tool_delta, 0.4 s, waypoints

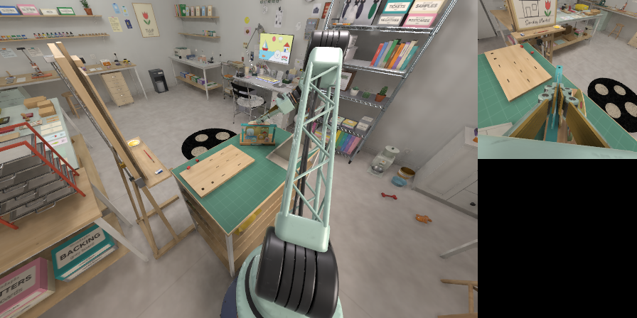R 148 561 1030, -77 63 2, 2 0 100, 3. Camera 770, 0 67 74, 100 0 0

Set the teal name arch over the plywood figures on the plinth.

R499500501500499500497
